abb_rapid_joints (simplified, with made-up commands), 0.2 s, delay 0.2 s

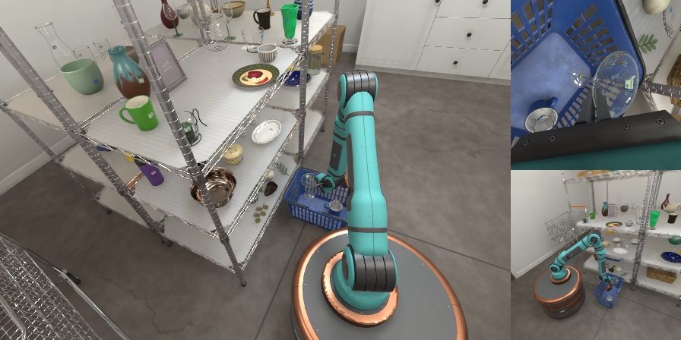R joints 66 50 128 142 35 -89, 393 -563 252, 51 -29 -81, 71 -40 58, 4. Camera 159 390 1450, 39 -57 -73, -88 -46 -11
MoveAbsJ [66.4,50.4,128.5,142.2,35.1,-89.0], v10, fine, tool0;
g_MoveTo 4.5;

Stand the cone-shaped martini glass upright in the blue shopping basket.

MoveAbsJ [66.4,59.4,124.6,146.3,39.4,-94.0], v200, fine, tool0;
g_MoveTo 0.2;
